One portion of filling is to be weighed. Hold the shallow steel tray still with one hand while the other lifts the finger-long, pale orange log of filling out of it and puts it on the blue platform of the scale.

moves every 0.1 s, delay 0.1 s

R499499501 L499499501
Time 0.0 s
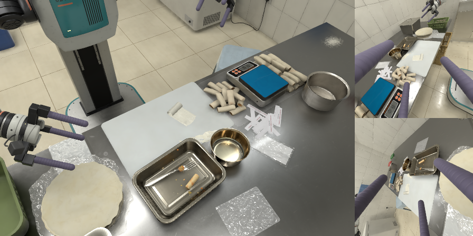C553 R434644334592540495487518402116e296585384 L532630470462530412408501540116e493626600

R501500501498500501500 L498500495500501499500
R505501502496499503500 L495502485501502498500
R508503503494498505500 L493504475502503496500
R509505504492498506495 L492505467502504494493
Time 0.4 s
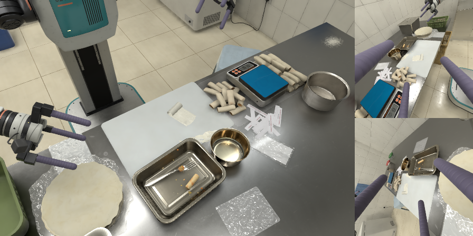C553 R436644335590542495488513402116e297584384 L530631466461531414409502542116e495626599

R510506505490497508500 L491507460503505493500
R510507505488497509489 L490509455504506491493
R510507505487497510500 L490511452505507489500
R509507505487497511495 L490512451505508488492
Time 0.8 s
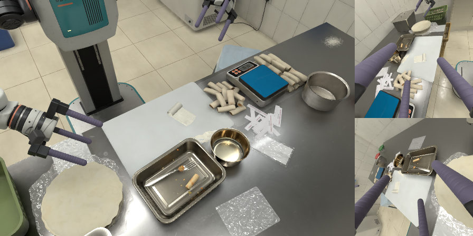C553 R441648337585552491492496400105e306575384 L527635447457541419414510551102e510622588

R509506505487497510500 L491512451505509488500
R508507505487497510500 L492512452505509488500
R507507504487497510495 L492513453505508487492
R507506504487497510500 L493514454505508487500
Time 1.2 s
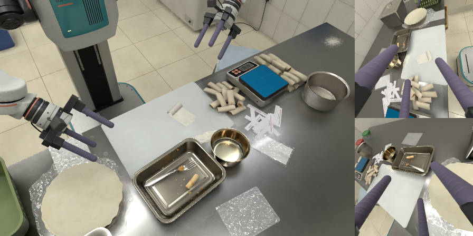C553 R445651339576562483499475403096e319562386 L524641425455555430426520564089e527618567

R506506504487497510495 L493514453505509487493
R506507504488497510500 L494515452505509487500
R506507503487496510494 L494516452505508488493
R506507503487496510500 L494516452505507488500
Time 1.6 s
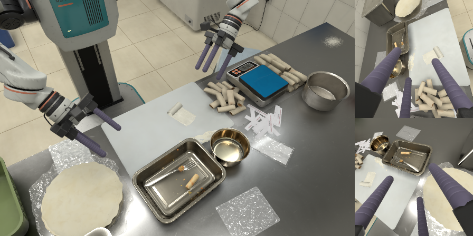C553 R449655340567569474510457410085e335551392 L521648404457569441440527576074e538615542

R506507504487497511495 L495517451504507489492e505497436
R507507504487497511500 L495517452504506490500
R507507504486497510494 L495518452503504492493
R507508504486497510500 L494517451501502495500
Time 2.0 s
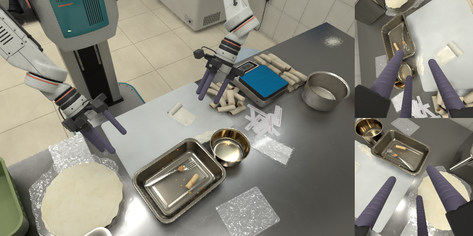C553 R452658341558573463523442422074e355542402 L519657382461578451453529584059e541613514

R507508504487497510494 L494518451500500497492e490506449
R508509503487497510500 L494518451e487510448
R510511504487497510489 L494520451e484513451
R513514505488497509500e554513530 L494521452
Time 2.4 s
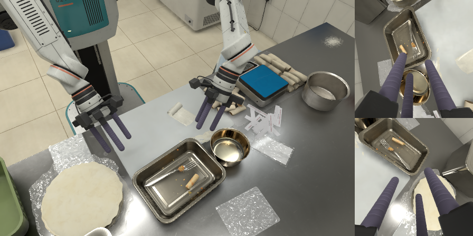C553 R456663343548572451536432436061e377540416 L516665360463580453456529585049e537614491

R511513505491498507500e538515520 L494518463
R504506502e516509505 L496508481
Re500502494 L499499496
Re494501489
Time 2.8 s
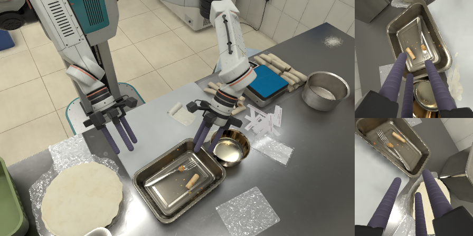C553 R460667344544571444544429444056e393544426 L515672347463580453455529585049e530619475

R499500502500499500500e494501487
Re494501487
R499500500500500500500e493502487
R498499500e492502487
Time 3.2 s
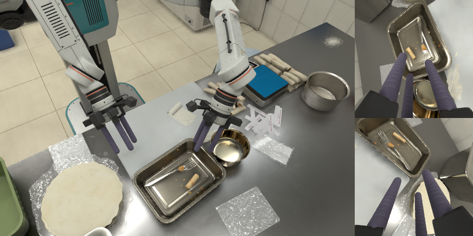C553 R460667344544571445544429445056e390543422 L515672347464580452455530584049e530619476

Re491502487
Re491502486
Re491503485
Re491503485
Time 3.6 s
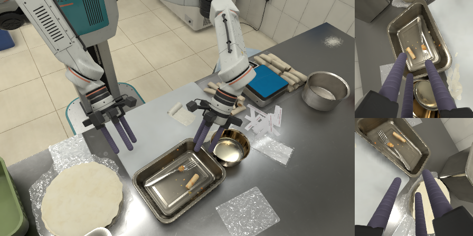C553 R460667344544571445544429445056e385543417 L515671347464580452455530584049e530619476

R499499500e490504484
R503504501500500500488e495508482 L498502494
R513516503 L495511480
R519524502 L492518470
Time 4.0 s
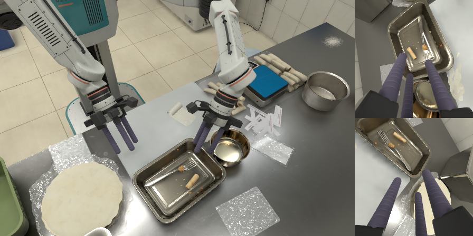C553 R461669344544571445544429445055e381544411 L515672345464580452455530584049e530619475

R519525499 L492520470
R514519496 L492516478
R509513495 L492511486
R505508496 L494507492
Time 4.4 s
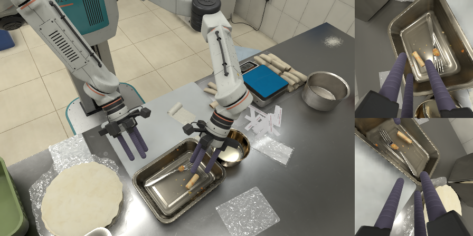C553 R469679343544571445544430444044e389553405 L512681333463580453455529584049e521623462

L496504496
hold
hold
hold
hold
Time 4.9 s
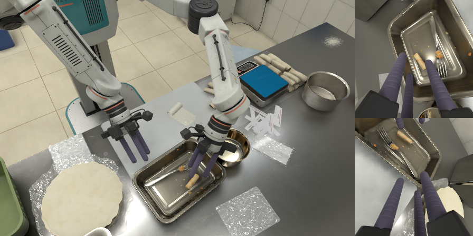C553 R470681342544571445544429445044e391555404 L511683331464580452455530584049e519624459

L499498501
R498498500 L498497502
hold
hold
hold
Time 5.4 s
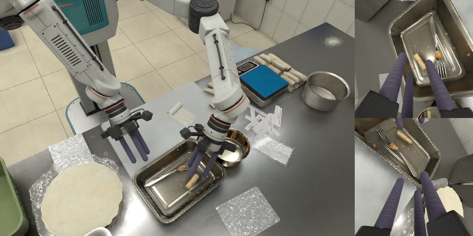C553 R470681342544571445544429445044e391555404 L511682331464580452455530584049e519624459

R500508501 L497503498500501500497
R502517500500501500500 L495507496
R504522495 L493512494500501500500
R507522492500501500494 L494515494499501500500
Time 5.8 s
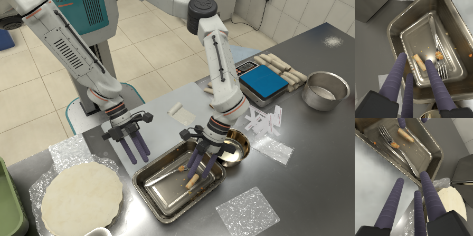C553 R471685342543571445544430444044e392558402 L510684330463580453456530585046e518625458

R506517492 L494516495499501500500
R505511493500500499480 L495515497500501500500
R502504496 L497513498
R500499498499500500490 L497511499500500499487
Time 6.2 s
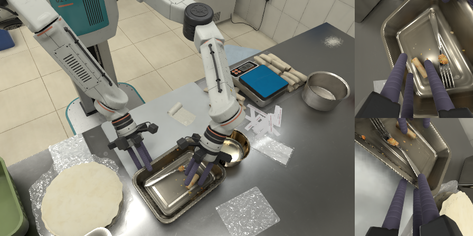C553 R474693339543571444543430444024e396565397 L508692328462580453457530585046e514628454

L498509501
R500498501500500500500 L499507502500500500478
L500505502
R499499501500500500493 L501503503e496508498
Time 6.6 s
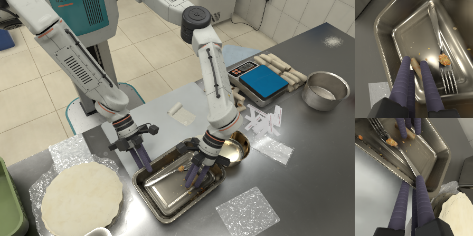C553 R474693338543571444543429444018e396566397 L507696327462580453458530585023e512630453

R499499501500500500504 L500501503
hold
hold
L500500502500500500493
hold
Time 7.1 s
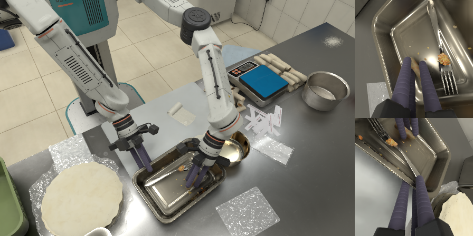C553 R474693338543570444543429444018e396566397 L508697328462580453458530585022e513632453

hold
hold
hold
hold
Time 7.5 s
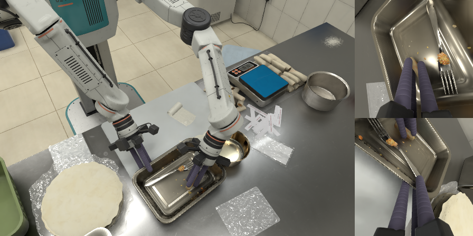C553 R474693338543570444543429444018e396566397 L508698328462580453457530585016e513632454

hold
L499495501
L499490501
L499482502
L500476503
L502472505
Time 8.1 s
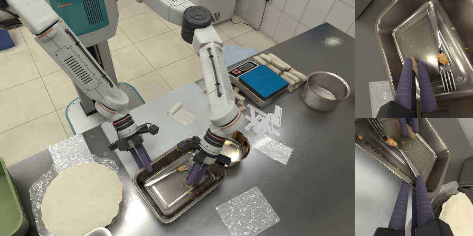C553 R474693338543570444543429444018e396566397 L508694328462580453457530585016e514630454

L503474507
L502483505
L499494502
hold
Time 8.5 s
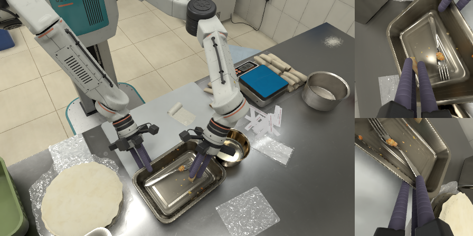C553 R474693338543570444543429444018e396566397 L510684330462580453457530585016e517624457

hold
L503493507e503502505
L509487515e510498512
L515483523500498500500e517496521
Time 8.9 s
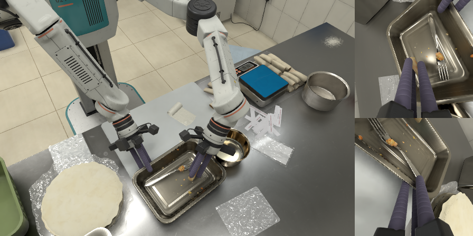C553 R474693338543570444543429444018e396566397 L510683331462580453457530585016e518624458

L519481527499496500500
L524483534499493500500
L528482538499491500500
L530484541499489501500e523492546
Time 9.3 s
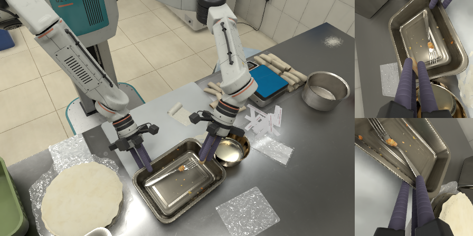C553 R474693338543570443543429444018e396566397 L519676343466579449452531582016e529620473

L531486542499488501500e520497547
L532489542500487501500e515495547
L532491542500487501500e512495545
R498500500e502503501 L532492543499486500500e509496546
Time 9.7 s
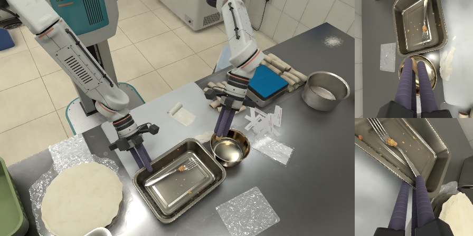C553 R474693338543570444543429444018e396566397 L533670361475578442437532571016e538616496

Re502503502 L532492542499486500500e506496546
L532495543499486500500e503498545
L533494543499485500500e501500542
L532497543499485501500
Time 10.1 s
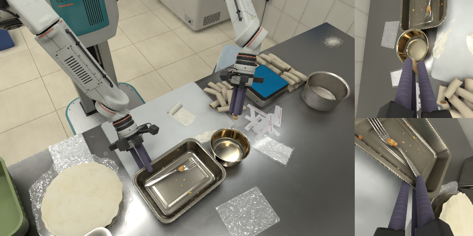C553 R474693338543570444543429444018e396566397 L548667380489577437423534554016e541614518

L532498543499486501500
L533498543499486500500
L533499543499487500500
L532501544499488500500
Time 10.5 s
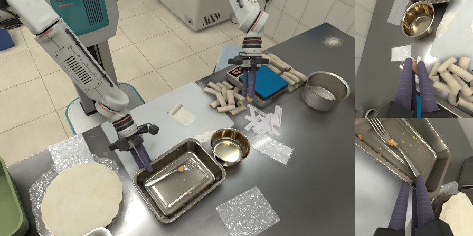C553 R474693338543570444543429444018e396566397 L563667400503575434412534535016e539615538

L531504544499488500500
L532505542499489500500
L530507541500491500500
L526512537500495500500
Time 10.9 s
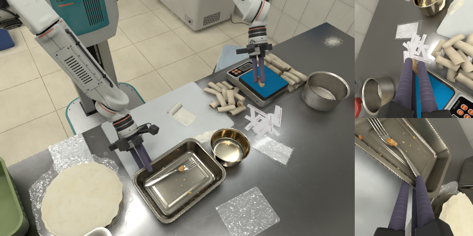C553 R474693338543570444543429444018e396566397 L578668419515574434408534517016e534617554

L521516530500498500500
L515519521
L508520514
L503517507
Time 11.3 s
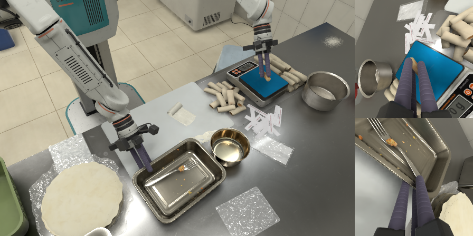C553 R474693338543570444543429444018e396566396 L588676433518574435407534513016e531619561

L501512503
L499506501
hold
hold
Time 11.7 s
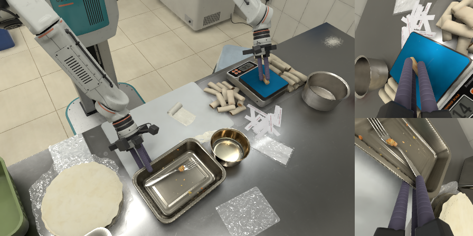C553 R474693338543570444543429444018e396566396 L589682435518574435407534513016e531620562

hold
hold
hold
L499498499
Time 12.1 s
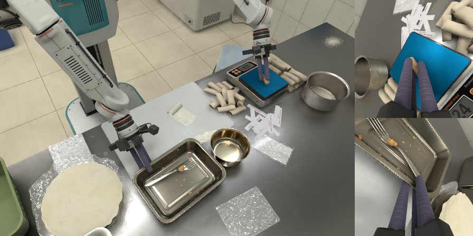C553 R474693338543570444543429444018e396566396 L589682435518574435407534513016e531620562

hold
hold
hold
L498498500500500500512
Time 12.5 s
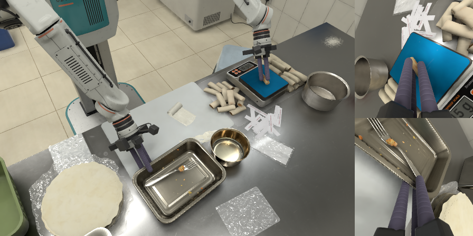C553 R474693338543570444543429444018e396566396 L589682434518574435407534513016e531620561

hold
hold
L499498501
hold
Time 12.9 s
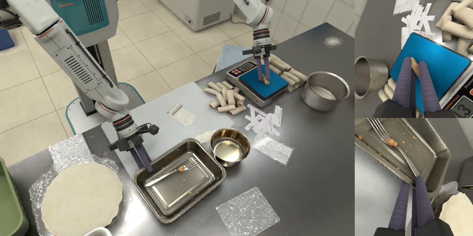C553 R474693338543570444543429444018e396566396 L589682434518574435407534513027e531620561

hold
L499497500500500500512
L499497499
R499499501501500500512 L499495500
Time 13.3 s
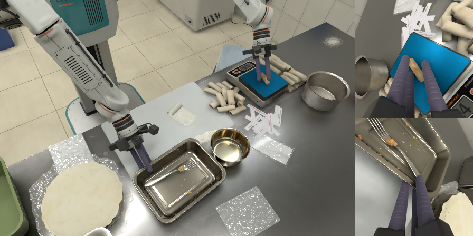C553 R474693338543570444543429444018e396566396 L589682434517574435407533513039e531620561

L498490501
R497497502500500500523 L497485504
R494493505 L497482507
R492487509 L496478511500500500515
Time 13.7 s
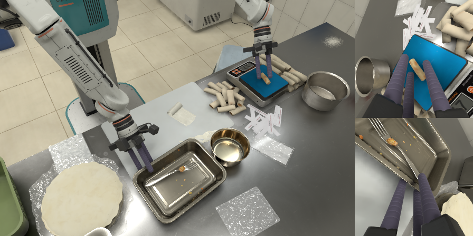C553 R474692338543571444543429444041e396566397 L589678435518574435407533513040e530620562

R490482512 L494475514
R488477515500500500514 L494475517500500500527
R487473516 L494478518
R488473515500500500515 L494481517500500500516
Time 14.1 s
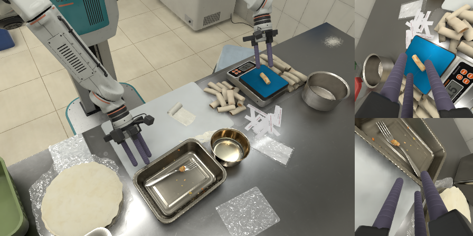C553 R470685343543570444543429444055e392558401 L587668441518574435407534513059e527620568

R489476512 L495484515e494499511
R491480509501500500506e496484520 L496487513e494497508
R494484507e498488518 L495490511
R495489505e499493511 L497494508
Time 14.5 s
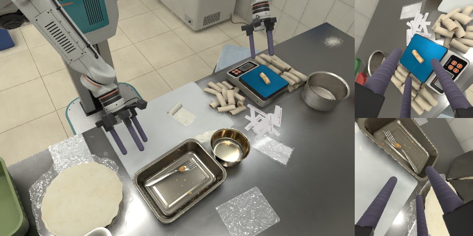C553 R466674349544570444543429444075e387549409 L585661448518574435407534513075e523621573

Re501497505 L498496503
hold
hold
R499499500
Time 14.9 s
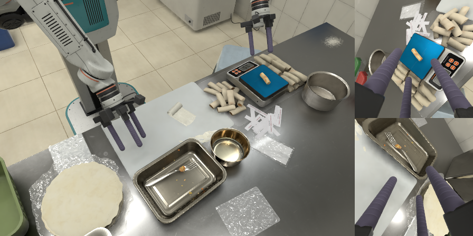C553 R465672350543571444543429444075e386546412 L585660450518574435407534513075e522621575

hold
hold
hold
hold
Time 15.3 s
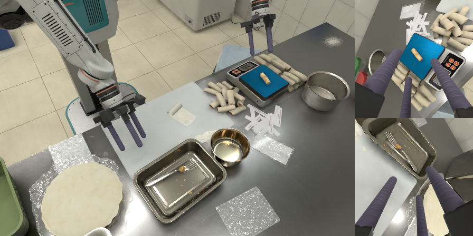C553 R465672350543571444543429444075e386546412 L585660450518574435407533513075e522621575

hold
hold
hold
hold
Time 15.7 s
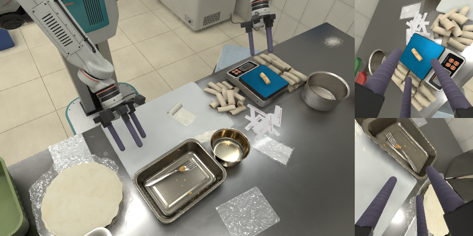C553 R465672350543571444543429444075e386546412 L585660450518574435407533513075e522621575

hold
hold
hold
hold
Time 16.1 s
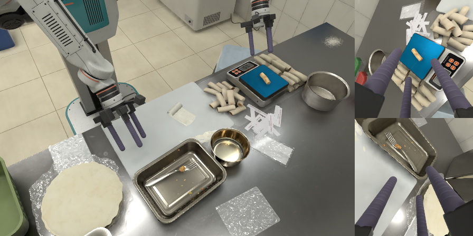C553 R465672350543571444543429444075e386546412 L585660450518574435407533513075e522621575

done
